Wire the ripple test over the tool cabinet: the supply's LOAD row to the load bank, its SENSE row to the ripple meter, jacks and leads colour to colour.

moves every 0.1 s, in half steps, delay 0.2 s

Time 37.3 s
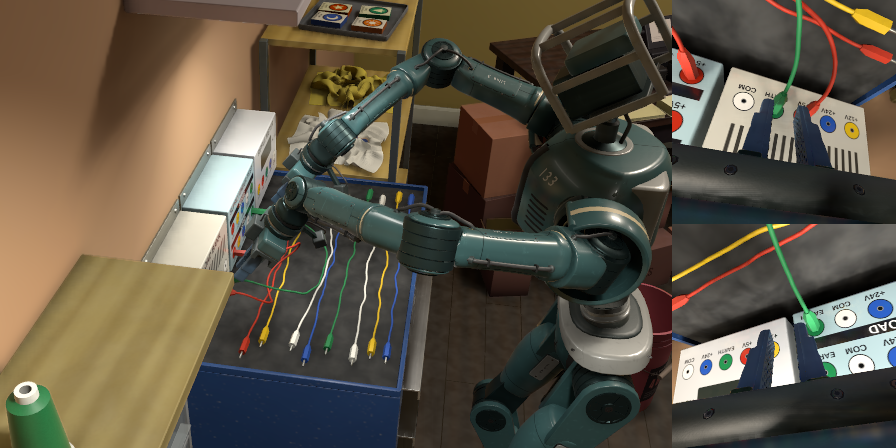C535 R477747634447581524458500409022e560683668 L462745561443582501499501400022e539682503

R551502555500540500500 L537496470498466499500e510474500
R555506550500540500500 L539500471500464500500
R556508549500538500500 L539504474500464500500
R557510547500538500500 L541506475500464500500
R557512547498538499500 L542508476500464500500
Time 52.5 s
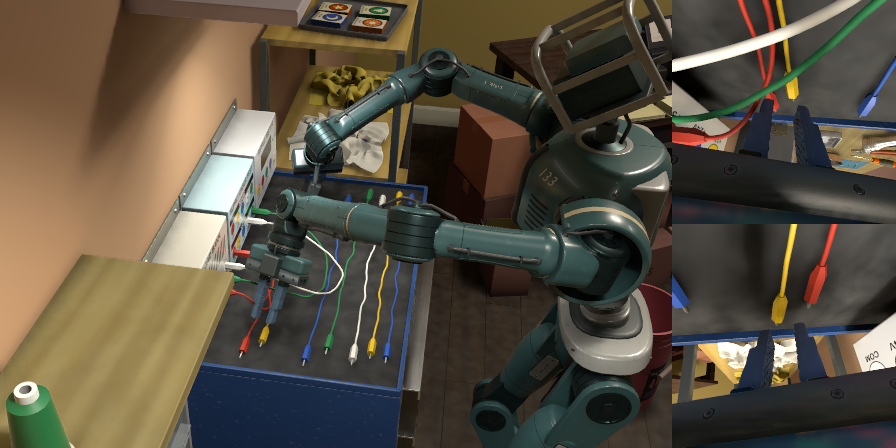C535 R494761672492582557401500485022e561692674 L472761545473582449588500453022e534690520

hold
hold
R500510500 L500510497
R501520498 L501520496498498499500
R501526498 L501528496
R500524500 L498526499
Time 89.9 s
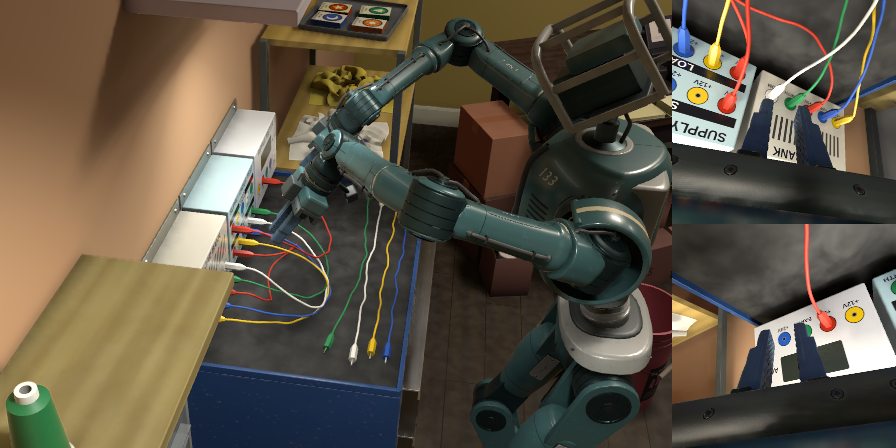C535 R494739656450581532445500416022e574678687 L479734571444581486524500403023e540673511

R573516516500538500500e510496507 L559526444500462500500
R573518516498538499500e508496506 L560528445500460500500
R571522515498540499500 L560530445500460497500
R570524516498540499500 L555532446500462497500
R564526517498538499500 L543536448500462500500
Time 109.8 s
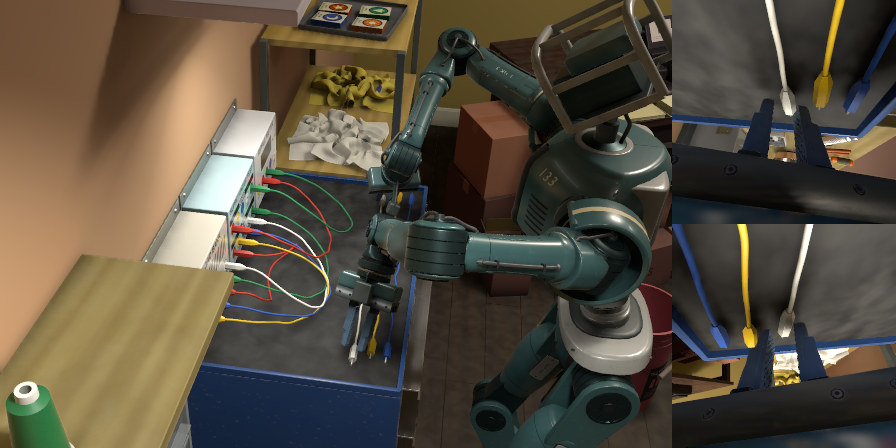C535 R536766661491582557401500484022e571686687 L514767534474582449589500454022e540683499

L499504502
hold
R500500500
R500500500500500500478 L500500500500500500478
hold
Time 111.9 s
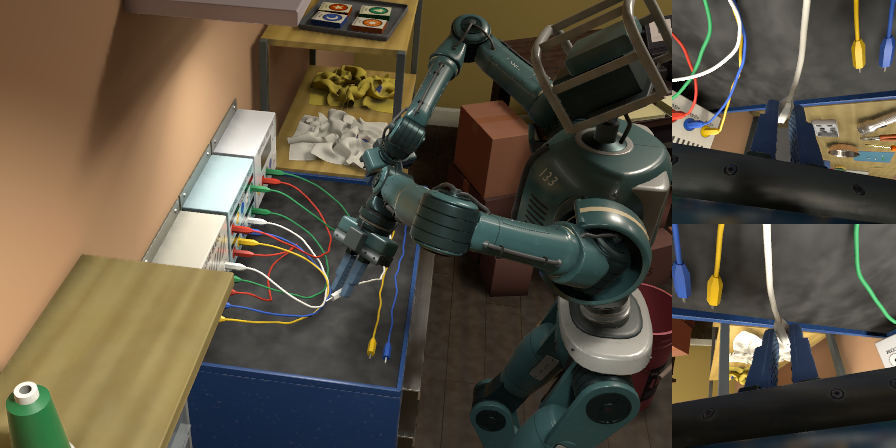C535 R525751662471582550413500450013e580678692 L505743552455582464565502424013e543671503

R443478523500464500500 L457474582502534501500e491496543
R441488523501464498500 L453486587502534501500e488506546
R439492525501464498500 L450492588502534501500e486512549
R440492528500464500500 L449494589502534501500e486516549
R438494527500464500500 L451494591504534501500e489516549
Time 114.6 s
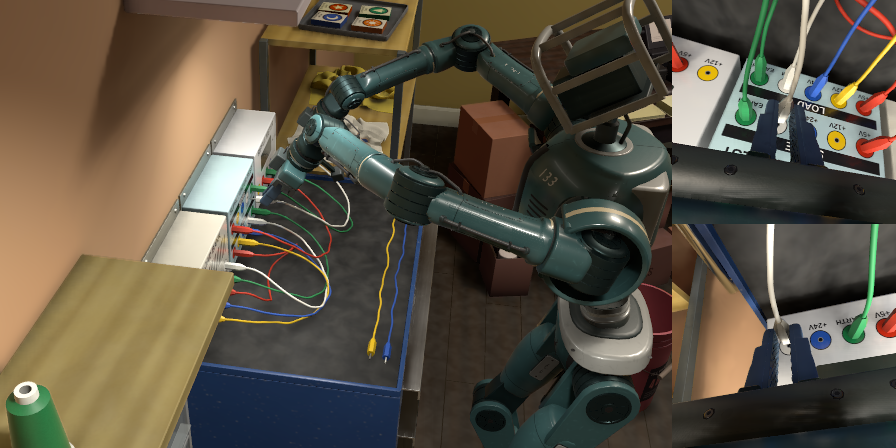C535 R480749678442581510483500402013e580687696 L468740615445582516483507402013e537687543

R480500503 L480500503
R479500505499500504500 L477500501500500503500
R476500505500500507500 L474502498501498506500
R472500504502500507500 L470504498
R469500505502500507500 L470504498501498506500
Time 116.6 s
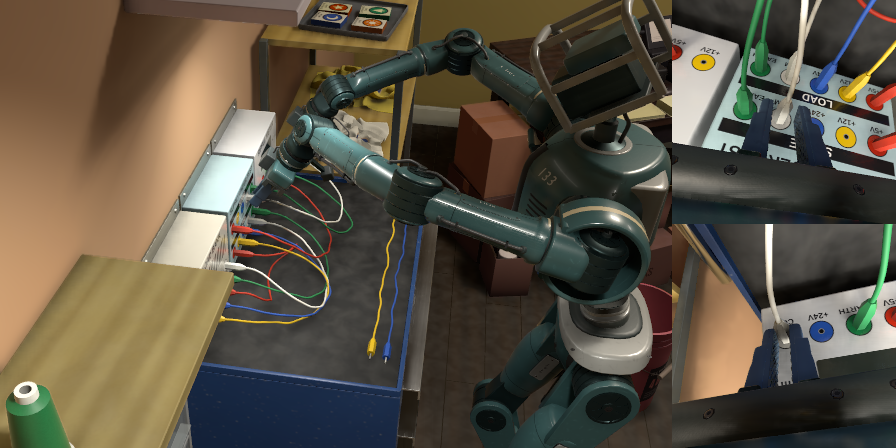C535 R474749679441580510483500401013e577688693 L464740616445582516483508402023e537689545

hold
hold
hold
hold
R507504500
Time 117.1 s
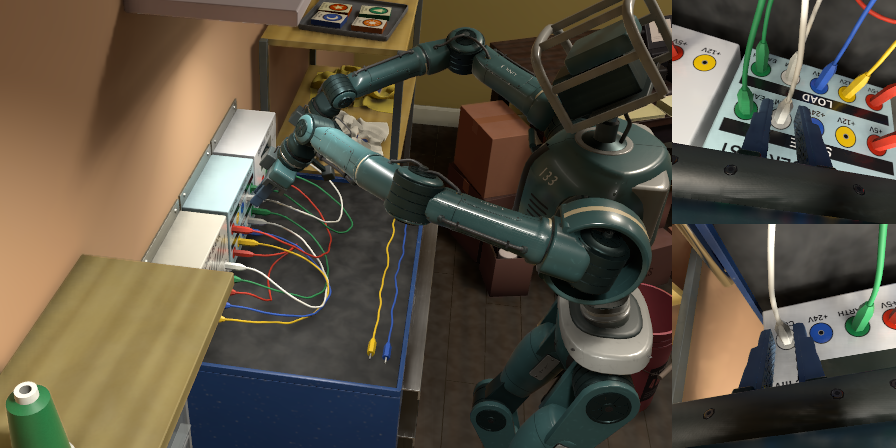C535 R476749679442581510483500401020e577688694 L464740616445582516483508402023e537689545

R518510499
R525514496
R528514496
R522510497
R511506498
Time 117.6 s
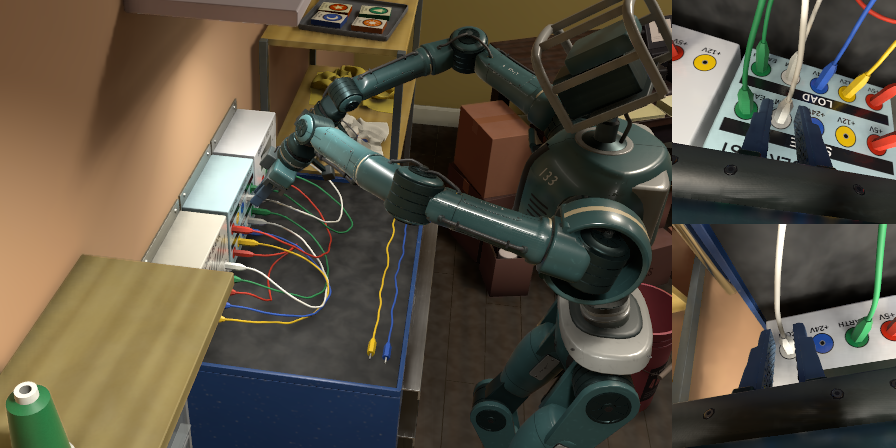C535 R480751678442581510483500401020e580688696 L464740616445582516483508402023e537689545

hold
hold
R500500500500500500480
hold
hold
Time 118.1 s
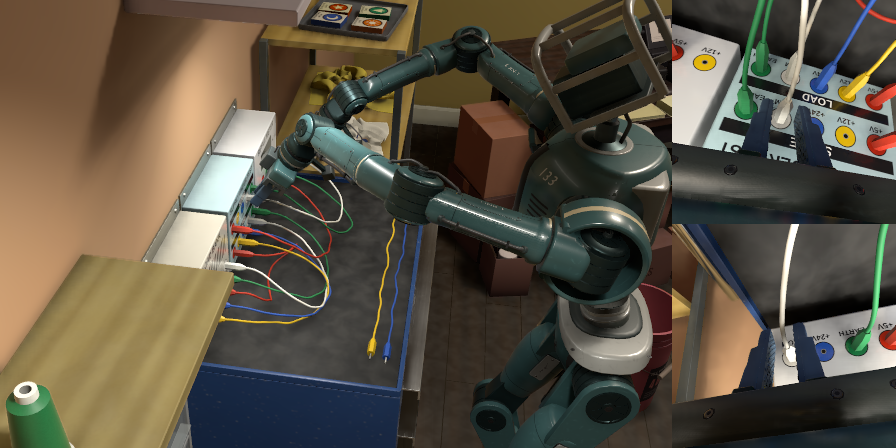C535 R482752678442581510483500401016e581688697 L464740616445582516483508402023e537689545

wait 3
R498498499
R497498500
R494498501500500503500
R486498502
R480498503501500506500
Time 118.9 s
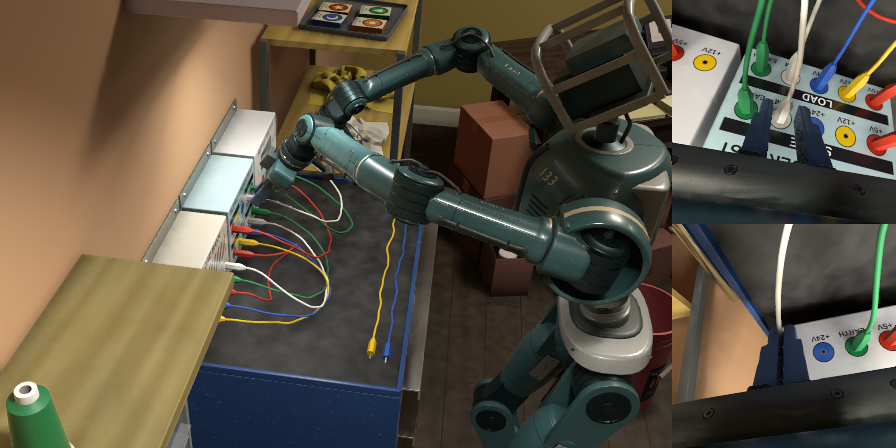C535 R482752678442581510483500402002e581688697 L464740616445582516483508402023e537689545

R472496504501500508500
R466496505500498510500
R466494502 L496504502498500499500
R466494502
R468490506501500508500
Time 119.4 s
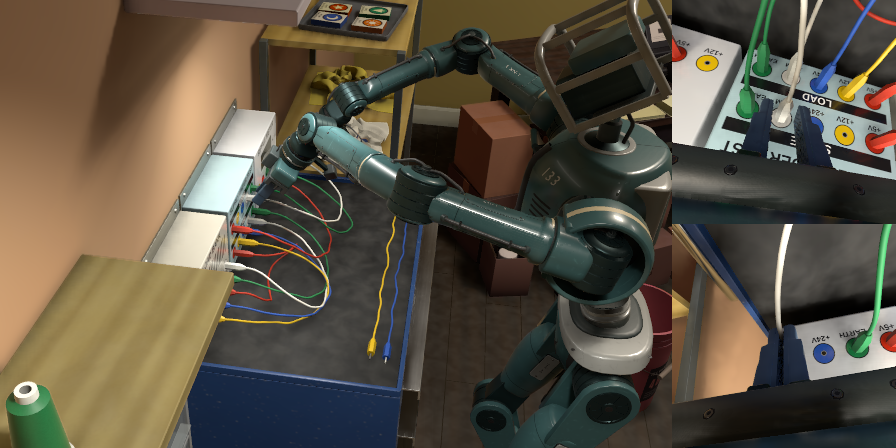C535 R481753678442581510483500401002e580689696 L465739616445582516483507402023e537689546

R468488509 L493506500
hold
R469490505e492494491
R478490503501500506500
R489492502500500503518
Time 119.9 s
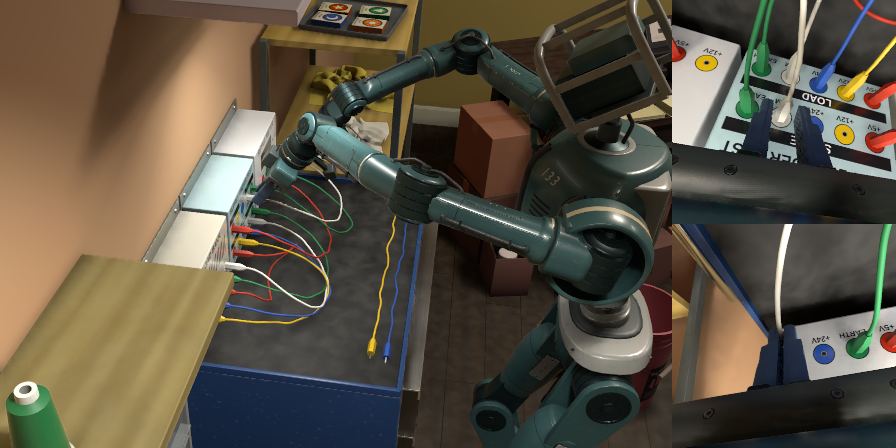C535 R481753678442581510483500401002e580689696 L465739616445582516483507402023e537689546

R492492501500500503500
R492492501500500503500
R493496500
R483490503
R478488503
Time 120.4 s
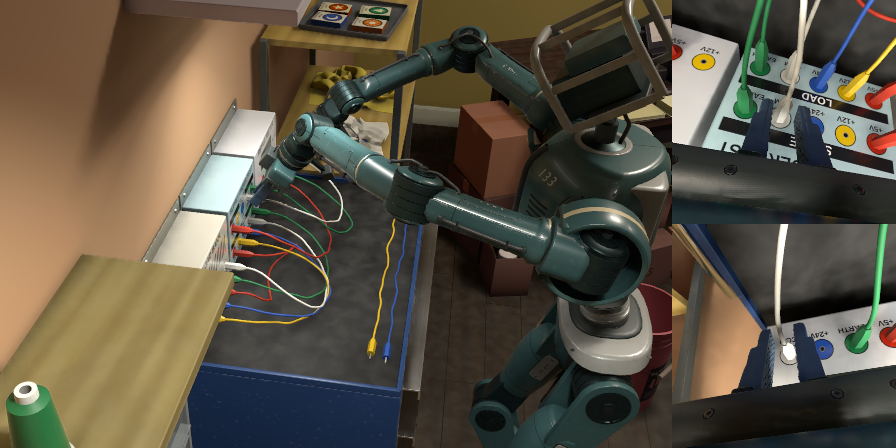C535 R480751678442581510483500401020e580688696 L464740616445582516483507402023e537689546

R478488503
R486492502
hold
hold
R500500500500500500479
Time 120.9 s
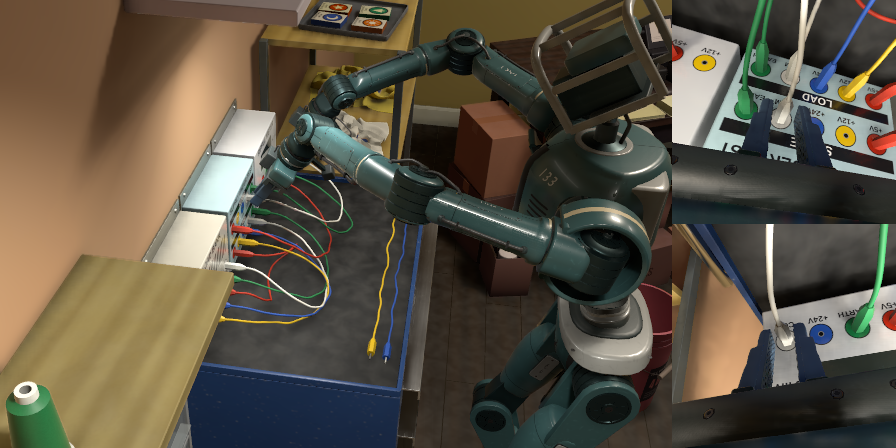C535 R476749679442581510483500401020e577688694 L464740616445582516483507402023e537689546

hold
hold
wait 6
R503500500
R506500499
hold
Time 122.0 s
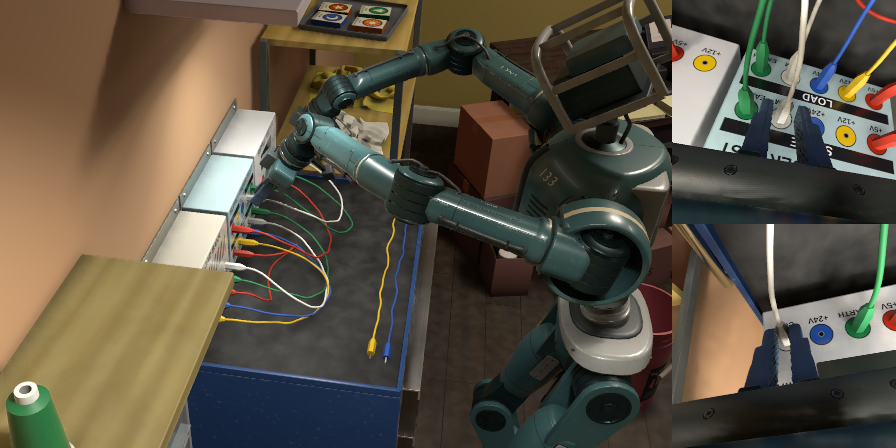C535 R476749679442581510483500401013e577688694 L464740616445582516483507402023e537689546

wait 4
L503498500
hold
hold
hold
R506500499501500498510
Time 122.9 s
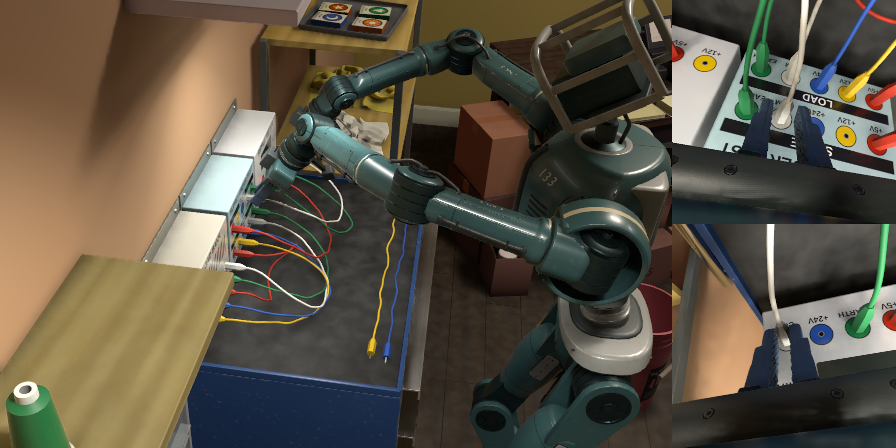C535 R476749679441580510483500401013e578688694 L464740616445582516483507402023e537689546

R506500499501500498507
hold
hold
L500502500
R500500500
R506502499
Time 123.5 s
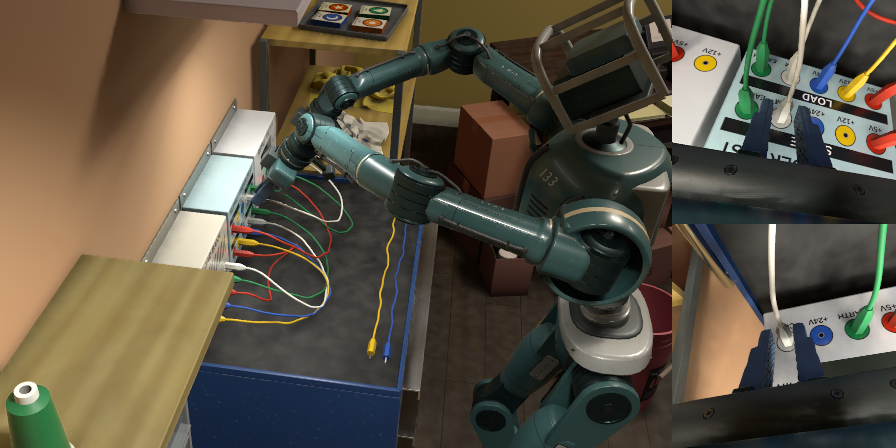C535 R476749679442581511483501401020e578688694 L464740616445582516483507402023e537689545

R514508498
R520512497
R522514497
R517510497
R507506500
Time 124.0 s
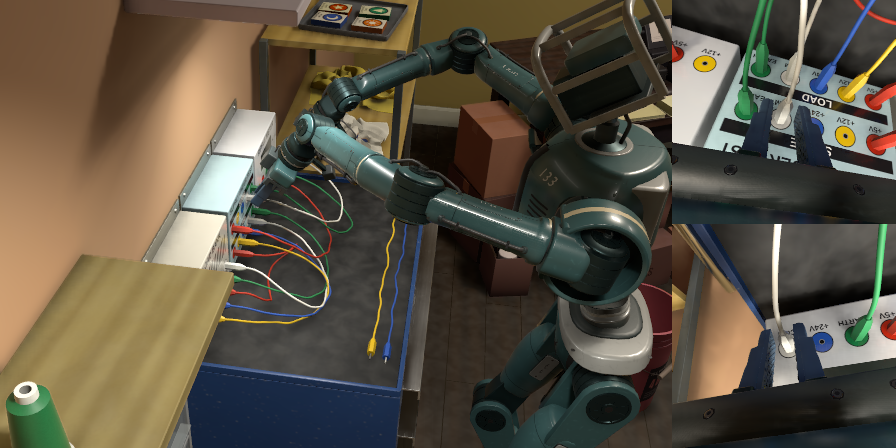C535 R480751678442581511483501401020e580688696 L465740616445582516483507402023e537689545

R502502501
hold
R500500500497500500480
hold
R500500500500500500500
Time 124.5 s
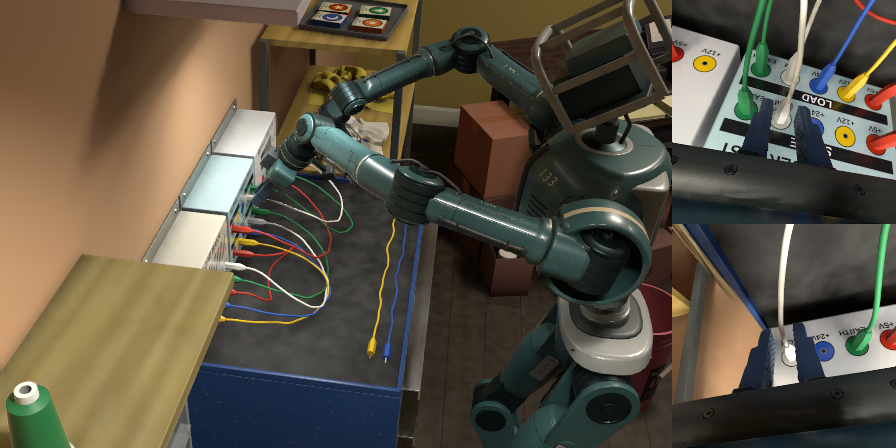C535 R481752678442581510483500401020e581689697 L464740616445582516483507402023e537689545

hold
hold
hold
hold
hold
hold
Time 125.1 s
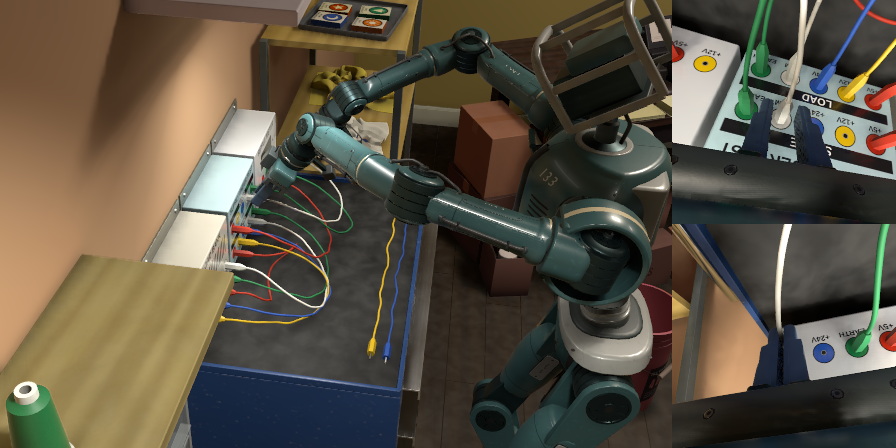C535 R482752678442581510483500401002e581689697 L465740616445582516483507402023e537689545

R494496501
R492496501500500503500e495490494
R483496503502500504500e493494492
R478494503501500506500
R469494505501500508500
R464494506500500510500
R462492504
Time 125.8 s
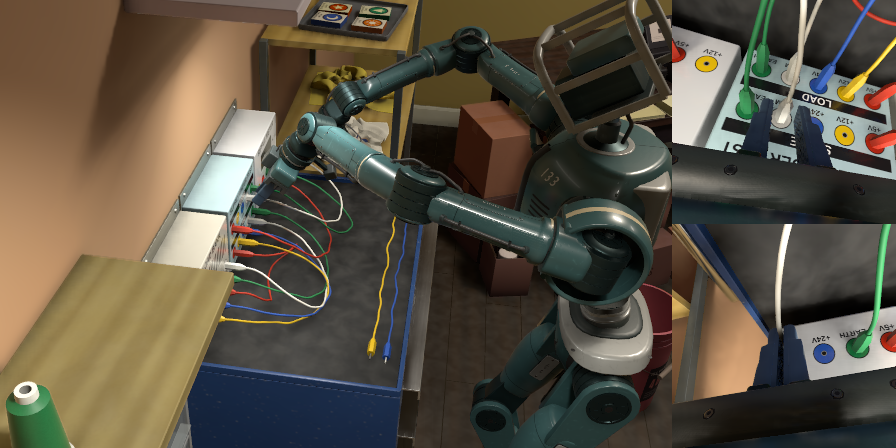C535 R481753678442581510483500402002e580688696 L465739616445582516483507402023e537689545

R463492503
R464488506
R466486510
R464486508
R466488505
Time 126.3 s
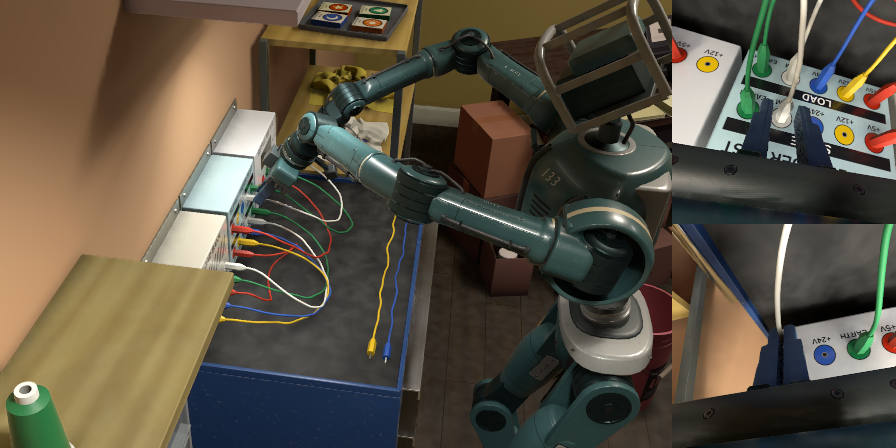C535 R481753678443581510483500401002e580689696 L465739616445582516483507402023e537689545

R475488504501500508500
R486490502502500504518
R490490500500500503500
hold
R492496501500500500500
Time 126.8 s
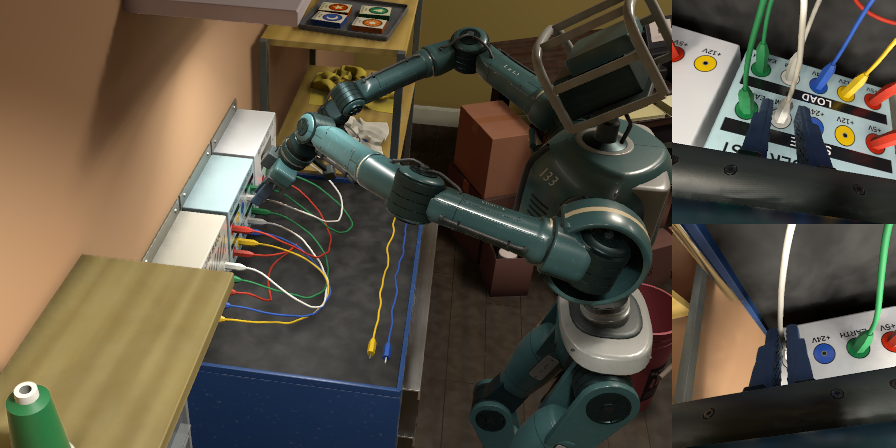C535 R480752678442581510483500401016e580688696 L464740616445582516483507402023e537689545

R485488504
R478486503
R478488503
R486492502
hold
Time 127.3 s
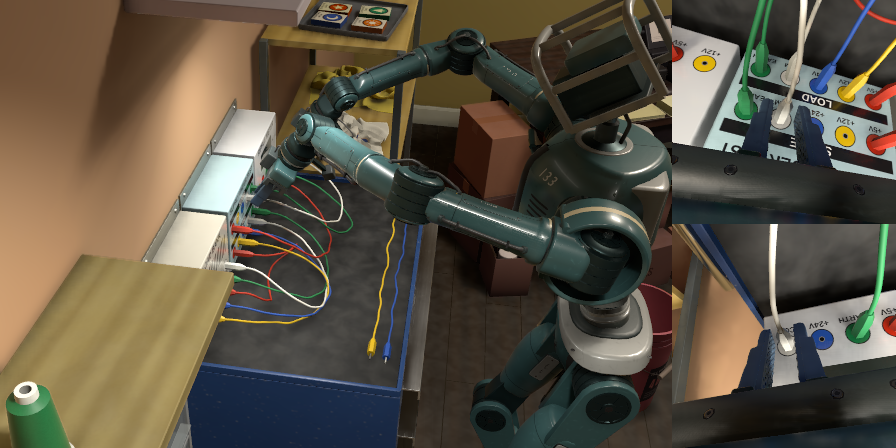C535 R476749679442581510483500401020e577689694 L464740616445582516483507402023e537689545

hold
R500500500500500500480
hold
hold
hold
hold
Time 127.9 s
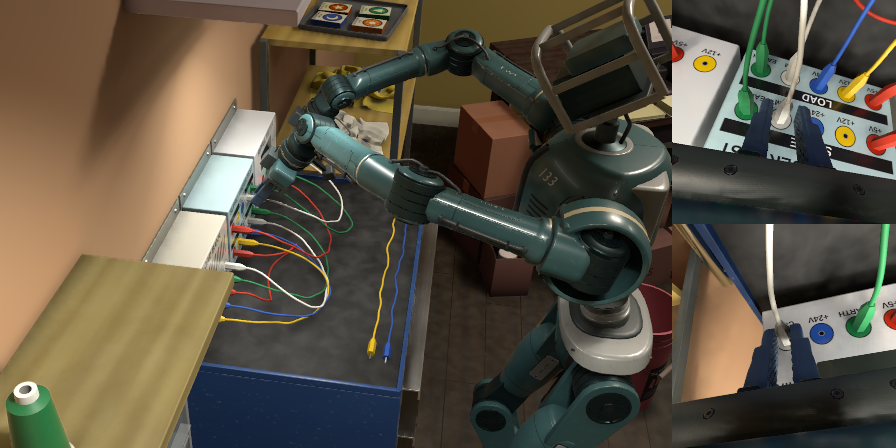C535 R475749679442581510483500401013e577689693 L465740616445582516483507402023e537689545

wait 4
R503500500
R506500499
hold
hold
R501500498 L497498500
R497500500500500500510 L494498501
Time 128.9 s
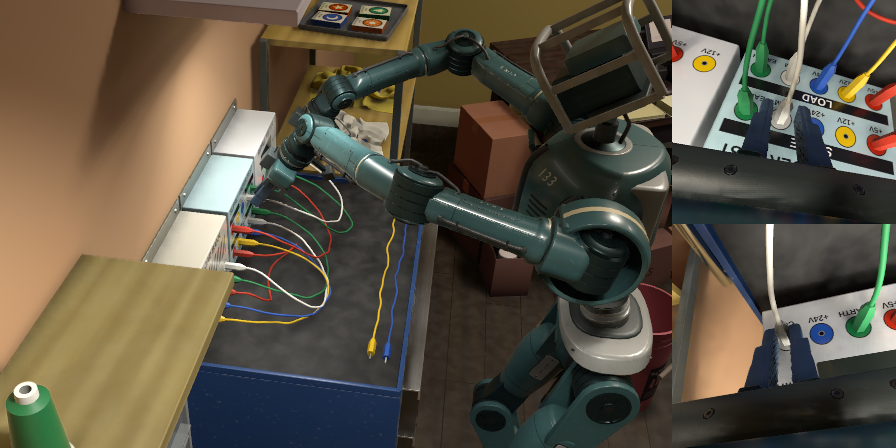C535 R475749679442581510483500401013e577689694 L464740616445582516483507402023e537689545

R497500500500500500509
hold
hold
hold
R507494500500502500500e503488500 L507494498500498500500
R514488498500504500500 L515486493500496500500
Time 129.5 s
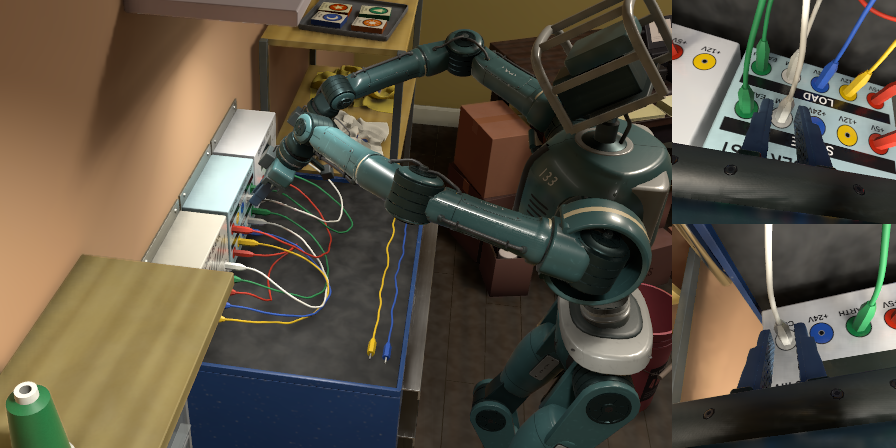C535 R475749679442581510483500401022e577689693 L464740616445582516483507402023e537689546

R525478496500508500500 L528478486500492500500
R536474494500514500500 L539474477499486502500
R550472492500520500500 L549478457499480502500
R564476490500526500500 L555486439497474500500
R574478487500532500500e532468511 L559494427498470499500
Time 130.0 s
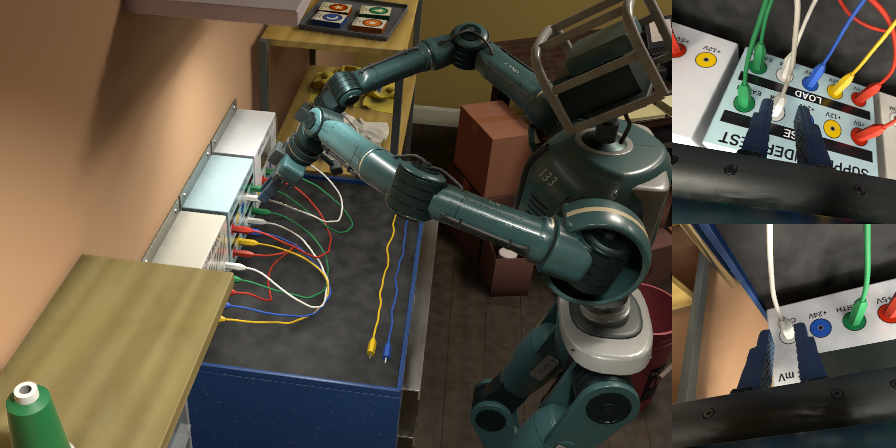C535 R481745678443581515475500403022e582683696 L471735612443582511491507401023e537681539

R579480486500536500500 L562496422498468499500
R583484484500538500500 L565498419498466499500
R583490484500538500500 L566502420497466498500
R582496483498538499500e511504508 L565508421497466498500
R583506484498538499500 L564514423498466499500
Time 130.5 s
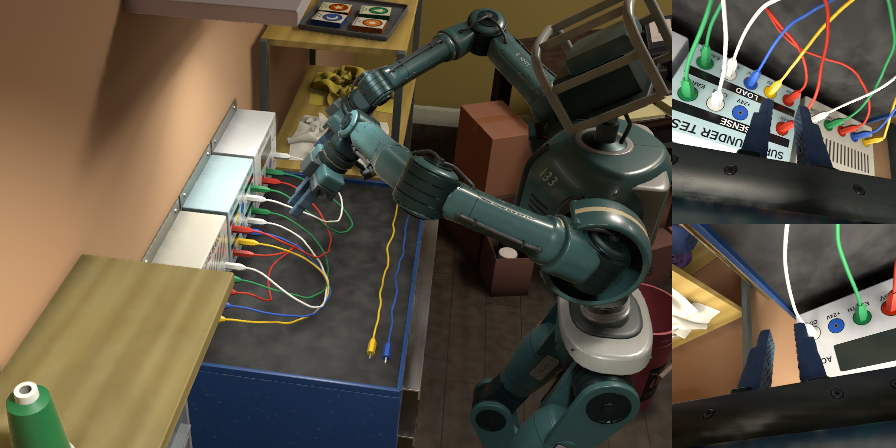C535 R502739674450581531446500416022e589677699 L487733592443582494519506402023e540672524

R583516484500536500500 L566520424498466499500e512482467
R582518483500536500500 L566522424497466498500
R583520484498538499500 L566524424497466498500
R583522484498538499500e494496495 L566526424497466498500
R579524484498536499500e490496493 L566526424497466498500
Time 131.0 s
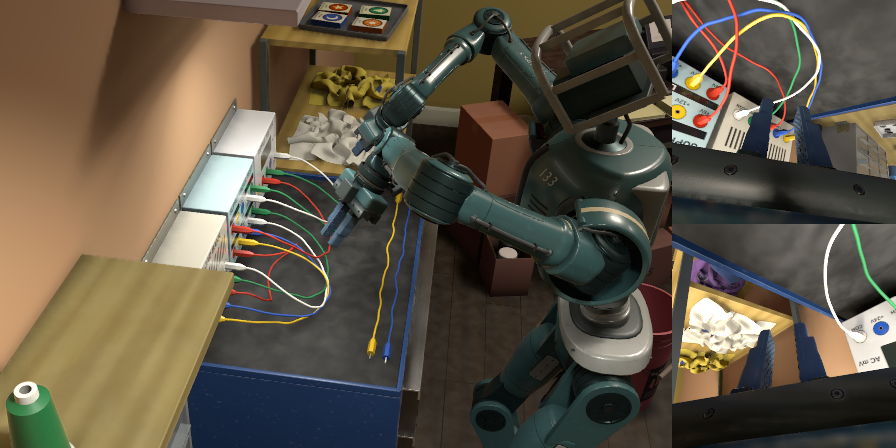C535 R525742670464581546421500439022e591678700 L505737572448582475548504412023e543668514

R572528483498536499500e483502490 L563526425497466498500
R555540486498536499500e472510487 L552530426498468499500
R535550489498536499500e465516484 L536536430498468499500
R518556493498530499500e465522484 L519546434497466498500
R507554498500524500500e468524486 L503554438498468496500
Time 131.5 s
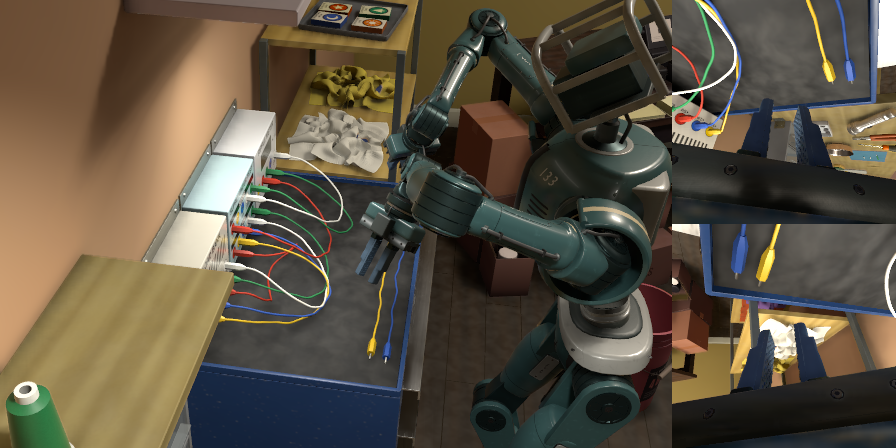C535 R544750666482582555405500469022e585680697 L521745552459582460572503431023e544669505

R500540500499516502500e479520492 L497554450500472497500
R498526499499508502500e486512492 L496550465500478500500
R500512500 L497540480500486500500
R500504500 L498528493500492500500
hold
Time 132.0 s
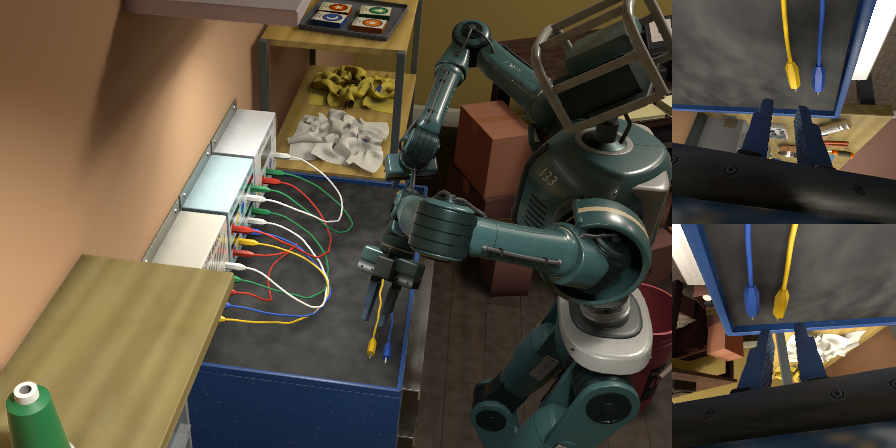C535 R545761665491582557401500485022e580684695 L522758538472582450587501452023e542676500

hold
L500500500
hold
hold
hold
L499500502
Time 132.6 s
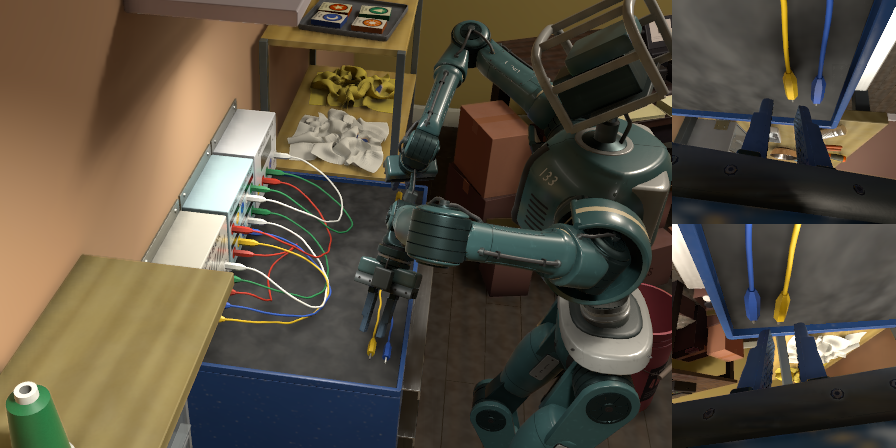C535 R545761665491582556401500485022e580684695 L522761538473582449589501454023e541678501

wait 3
R502510497501502498500 L500512500498498499500
R504518495 L501522498
R502524497 L498526499
R501524498 L500524500
R501520498 L500520500
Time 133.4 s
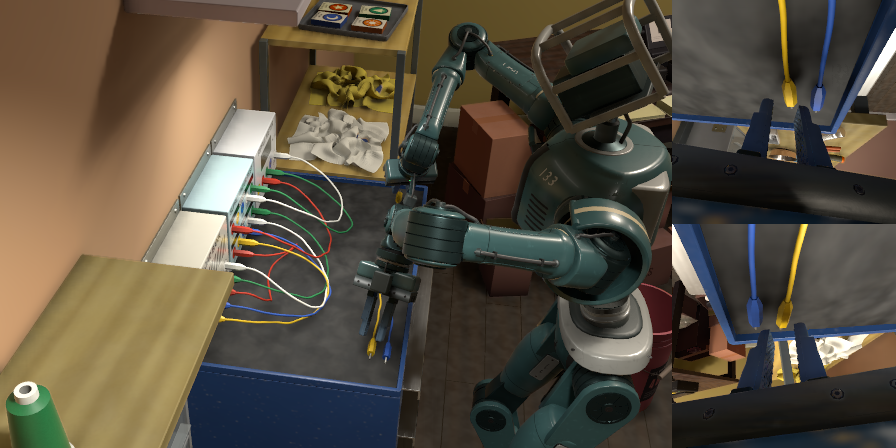C535 R545764665492582557401500486022e578686694 L522765538474582449589500454023e540680502

R500516500 L500516500
R500518500 L500512500
R500520500
hold
R503520500496500499478 L499500502500500500477
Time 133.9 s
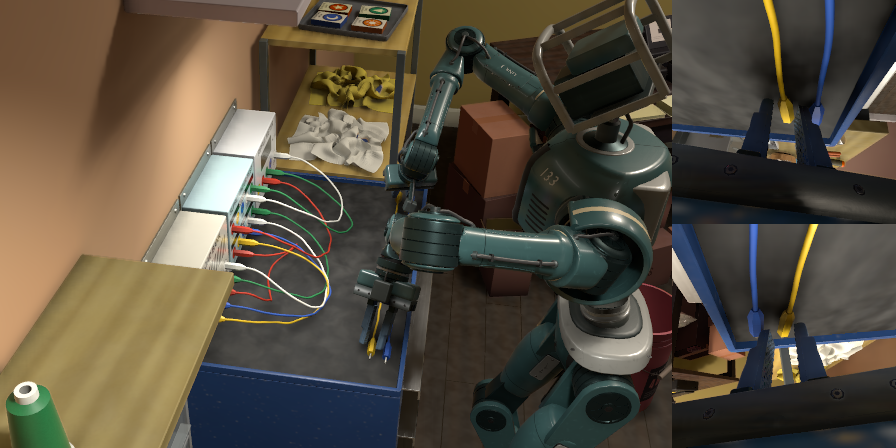C535 R545766665492581559401501486022e577687693 L522769538474582449589500454023e539682503

hold
L497500500
hold
L499500502
R504514498
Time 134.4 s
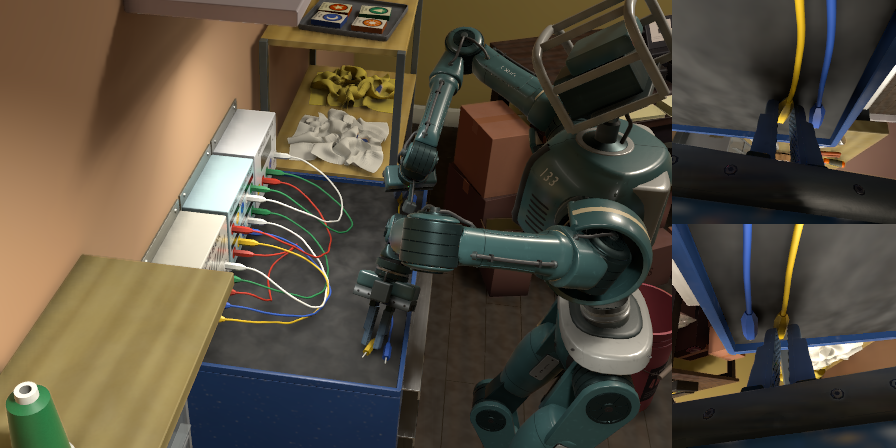C535 R545766665492581558401500486009e577687693 L522769538474582449589500454013e539682503

R502512497 L499496504
R504506495495496496500 L499488504500504500500
R502498494495492496500 L498478506500508500500
R495484494498486499500 L495464511498512499500
R493476492497486500500 L496464512498512499500
R495482496 L498480506
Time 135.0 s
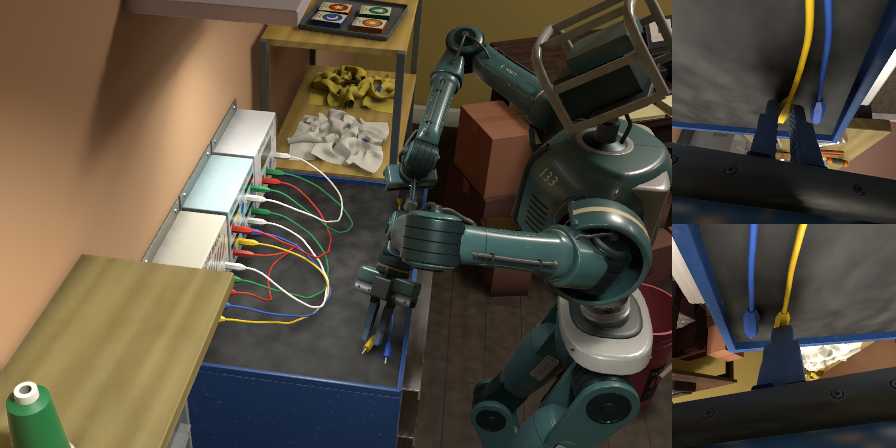C535 R545765664490582557402501482000e577686693 L522765539472582450587500451013e540679503

L499496502500502500500
hold
R500502500
hold
R500496500500500500522 L500500500
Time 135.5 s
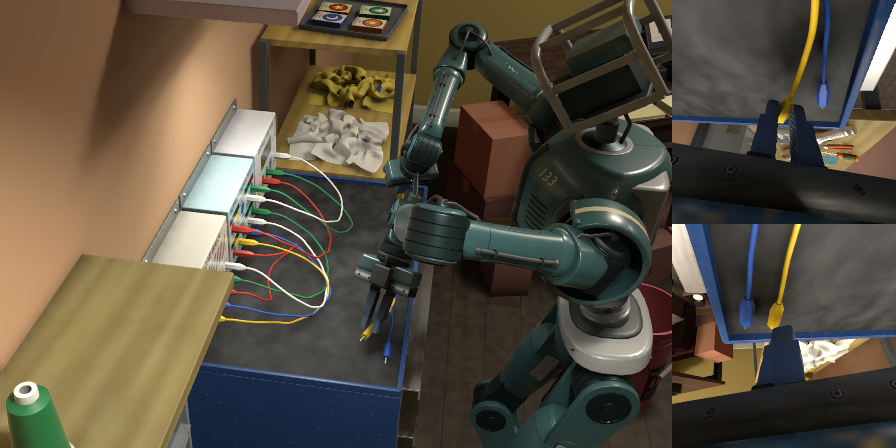C535 R544762663487582555403500477000e579685694 L521761540470582451585499447013e540678503

R500488500
R502480501500502500500
R503476502500506500500
R504480505500508500500
R505498506502508501500
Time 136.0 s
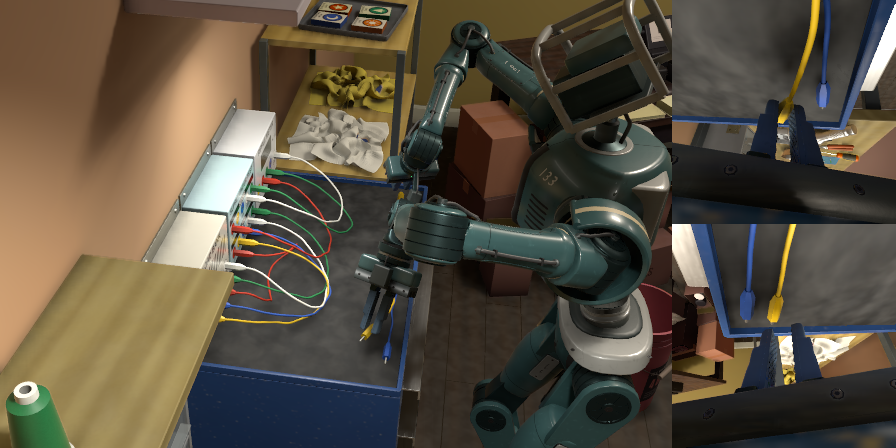C535 R545758663488582556402500479022e580683694 L521761540470582451585499447013e540678503

R505514506502508501500
R503520502
R500516500500502500500
R500508500
hold
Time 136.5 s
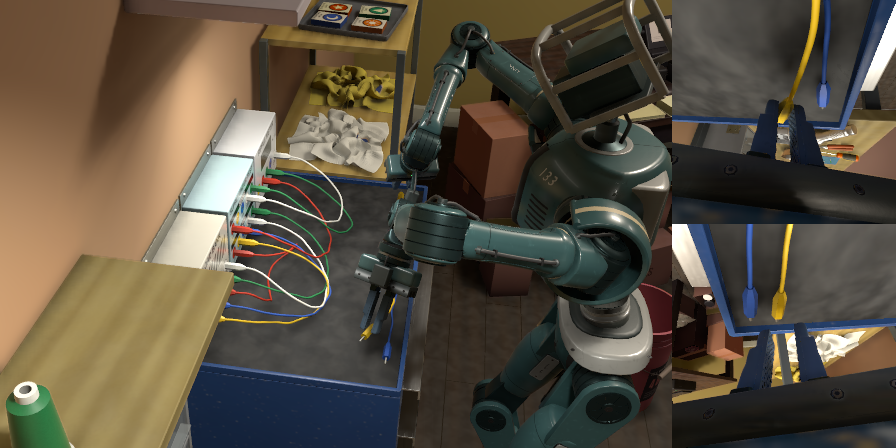C535 R545760664491582557401500485022e579685694 L521761540470582451585499447013e540678503

hold
R499512502
R500522503
R500526503
R500526500
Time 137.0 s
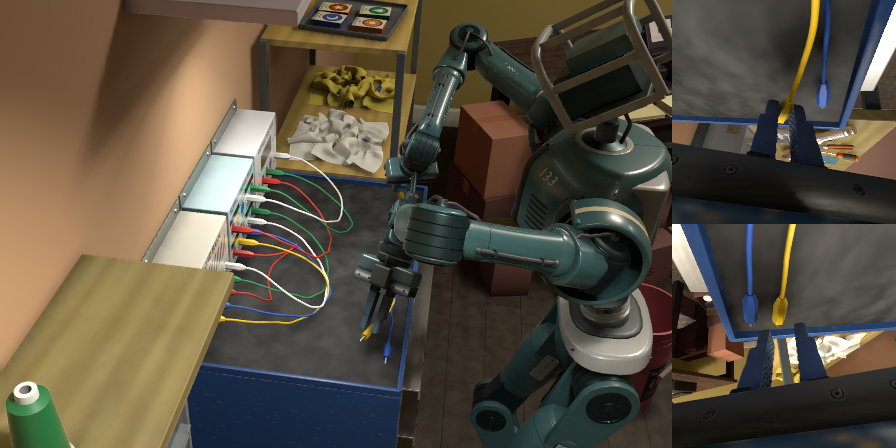C535 R546763665491582557401500485022e579686695 L521761540470582451585499447013e540678503

R500522500
R500516500
R500510500e497500498
R500506500e496496495
hold
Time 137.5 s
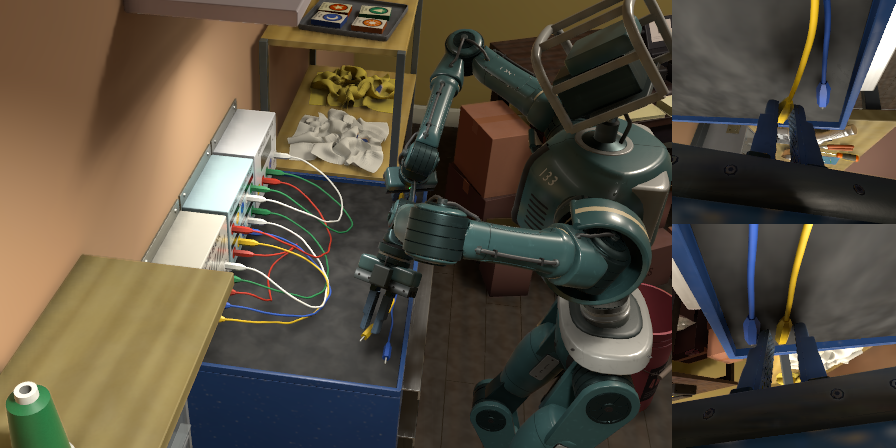C535 R546768665491582557401500485022e577689694 L521761540470582451585499447013e540678503

hold
R500500500498502499478
hold
R500500500500500500500
hold
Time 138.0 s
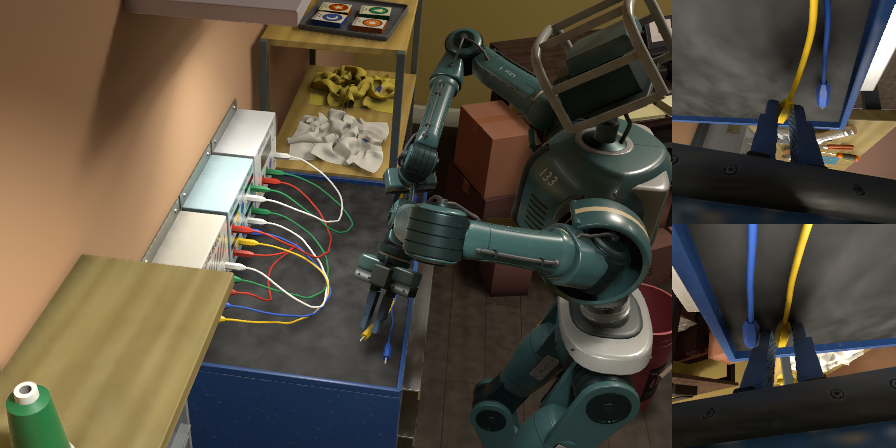C535 R545768665492582556401500486014e577688694 L521761540470582451585499447013e540678503

L500498500
L502492501500502500500
R500498500 L500484503500506500500
R501490498500498500500 L498472509500510500500
R500482497500494500500 L494460515500516500500
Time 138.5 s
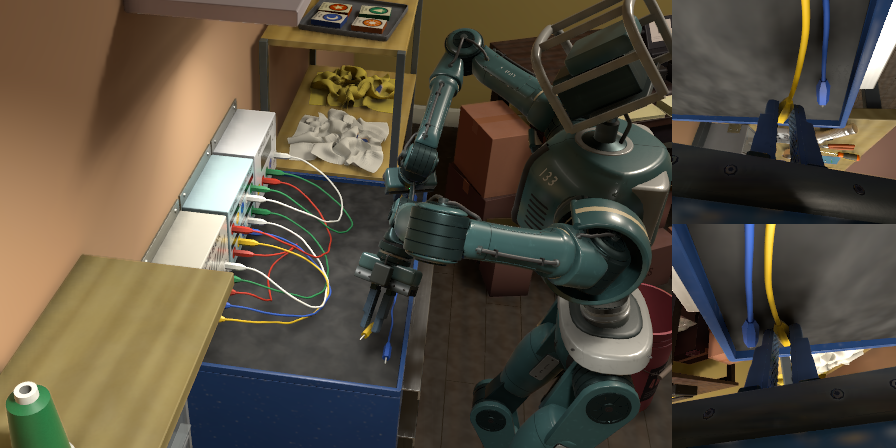C535 R546768665492582557401500485013e577688694 L521760541469582451584499445013e541677502

R495470494500488500500 L482452524500522500500
R484458491500482500500 L472448534500526500500
R467452484501474498500 L462446544500530500500
R453450480501468498500 L460446548500532500500
R441450476500466500500 L456450550500532500500
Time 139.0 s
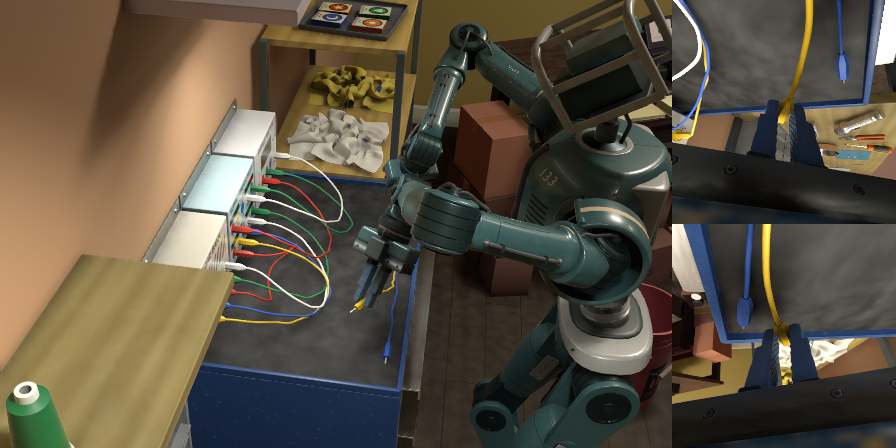C535 R542759662484582555404500471013e579684694 L516747548459582459570499429013e544671502

R436452475500464500500e499472487 L455458551500532500500
R430458474502462501500e495476484 L447470555500532500500
R426468473502462501500e491486486 L443482557502532501500
R420482474500462500500e488496486 L441490561502534501500
R416488476498462499500e485500484 L439490562502534501500
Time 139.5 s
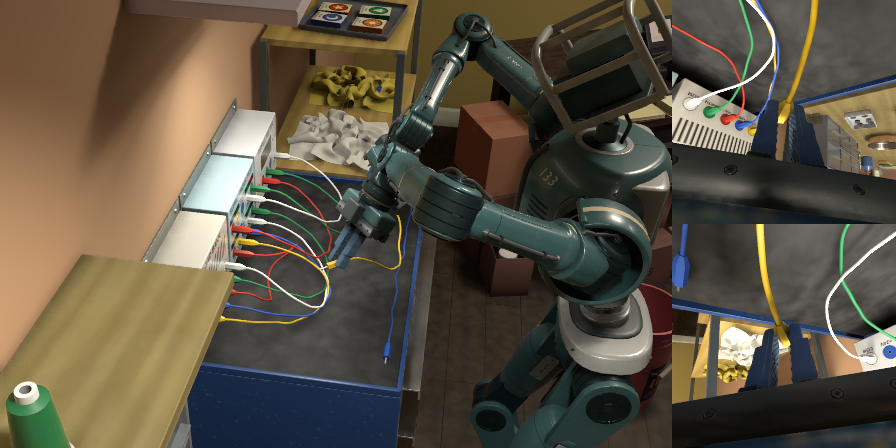C535 R524748655466582547419500441013e578678690 L502737563449582473546499411013e543669507

R415492474500462500500 L439494562500532500500
R415492474500462500500 L439494562500532500500
R416496473500462500500 L442496562500532500500
R419496472500462500500 L445496561502532501500e490514530
R422498470500462500500 L448500561503534500500e489516532
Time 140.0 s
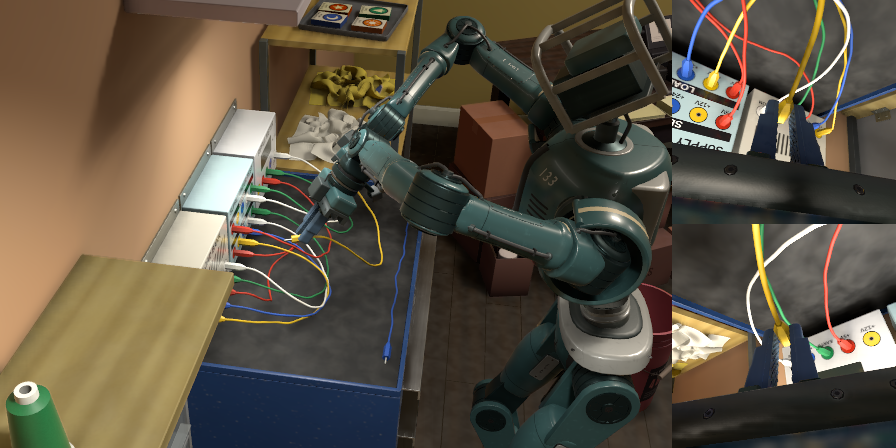C535 R501745649452582532445500416013e573679686 L486735579444582490517499401013e540673516

R427502471500462500500 L450502558500534500500
R433508473500466500500 L454506553500530500500
R439512478500470500500 L458508546502526501500
R452514487500478500500e483514483 L468514531502518501500
R468518494500486500500 L475518517500510500500
